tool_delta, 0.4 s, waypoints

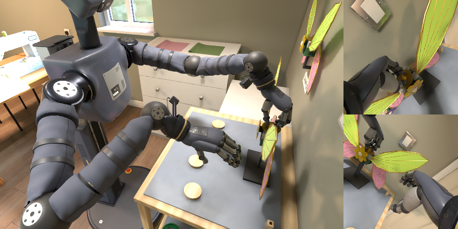R 119 436 373, 38 92 -8, 90 -39 -19, 70, tips 15 4 124, 21 89 125, 4 90 126, -13 90 122, -27 91 109. L 335 454 534, 2 100 -1, -74 2 67, 13, tips 15 -33 124, 22 -61 126, 4 -60 125, -13 -54 122, -28 -56 109. Base. Camera 1500, -2 60 80, 100 4 0

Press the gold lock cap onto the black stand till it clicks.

R500500500t500500500i500500500m500500499r500499500l500500500 L500500501500500500507t500504500i500496500m500496500r500496500l500496500 B500500500
